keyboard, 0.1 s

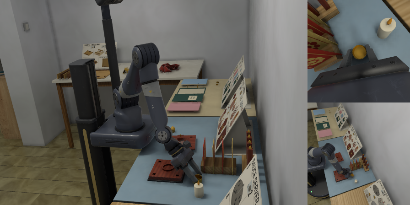R 109 749 1134, 55 77 -31, -48 -1 -88, 43. Base. Camera 777, -3 34 94, 100 10 0

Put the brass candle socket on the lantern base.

> a2 r10 s1 q1 x10
